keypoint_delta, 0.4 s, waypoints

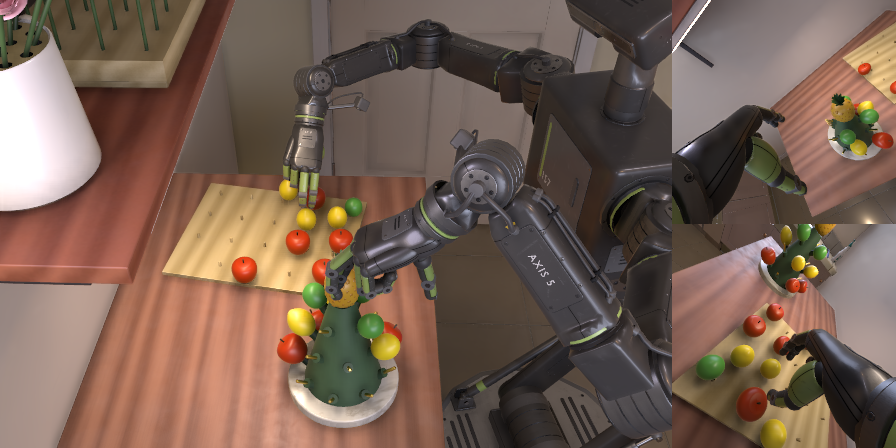R -69 923 1149, -10 99 -3, -9 -4 -100, 58, tips 15 10 124, 23 83 125, 6 83 126, -10 41 66, -21 39 60. L 50 652 616, 0 100 0, 100 0 -10, 96, tips 15 11 123, 24 -105 124, 6 -105 125, -10 -40 66, -21 -39 60. Base. Camera 1015, -1 66 75, 100 2 0

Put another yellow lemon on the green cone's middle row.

R437512572530497512515504505t500500500i500500500r500500500l500500500 L500500500t500501500i500500500m500500500r500500500l500500500 B500500500
